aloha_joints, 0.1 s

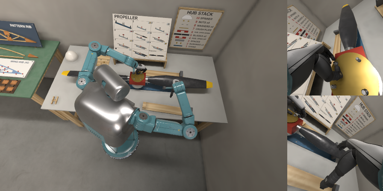R joints 77 69 -39 126 79 -89 35, 451 -289 293, 0 0 -100, 97 26 0, 96, tips 15 -22 118, 21 115 118, 4 117 120. L joints 111 31 -107 110 64 -54 60, 518 52 168, 0 0 -100, -86 50 0, 13, tips 18 -27 106, 17 -67 108, 6 -43 74. Torso joints 275. Base. Camera -155 -367 1199, 42 23 -88, 55 -83 4
[1.942, 0.548, -1.866, 1.918, 1.121, -0.941, 1.047, 0.14, 0.018, -0.027, 0.106, 0.017, -0.067, 0.108, 0.006, -0.043, 0.074, 1.342, 1.210, -0.678, 2.200, 1.380, -1.561, 0.619, 1.00, 0.015, -0.022, 0.118, 0.021, 0.115, 0.118, 0.004, 0.117, 0.120, 0.275, 0.000, 0.000, 0.000]

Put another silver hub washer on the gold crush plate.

[1.973, 0.545, -1.875, 1.918, 1.151, -0.937, 1.042, 0.13, 0.018, -0.027, 0.107, 0.017, -0.068, 0.108, 0.006, -0.044, 0.074, 1.336, 1.213, -0.679, 2.202, 1.378, -1.556, 0.619, 1.00, 0.015, -0.023, 0.118, 0.021, 0.115, 0.118, 0.004, 0.117, 0.120, 0.276, 0.000, 0.000, 0.000]
